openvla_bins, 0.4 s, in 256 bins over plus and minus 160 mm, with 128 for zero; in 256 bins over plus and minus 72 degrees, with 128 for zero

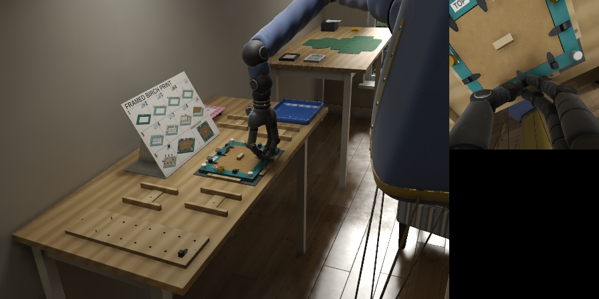R 138 14 1636, 6 91 42, 85 -27 46, 0, tips 0 -13 176, 15 14 178, -15 5 176. Base. Camera 773, -6 -90 -43

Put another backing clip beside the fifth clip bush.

128 132 130 128 130 128 0 128 128 128 128 128 128 128 128 128 128 128 128
